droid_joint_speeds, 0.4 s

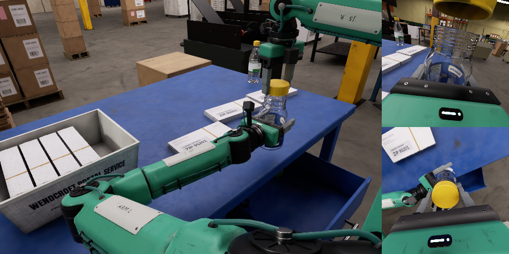R joints 109 -9 -90 51 -73 99 -150, 638 146 1118, -1 1 -100, 51 -86 -1, 65. L joints 56 53 -68 115 -11 -16 -100, 663 122 1005, 75 -66 0, -66 -75 0, 77. Torso joints 576. Camera -37 312 1392, 85 10 -51, 9 -99 -5

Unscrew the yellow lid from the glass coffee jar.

[0.06, -0.04, 0.04, -0.11, 0.02, 0.08, -0.05, 0.50, 0.00, 0.00, 0.00, 0.00, 0.00, 0.00, 0.00, 0.39, 0.000]
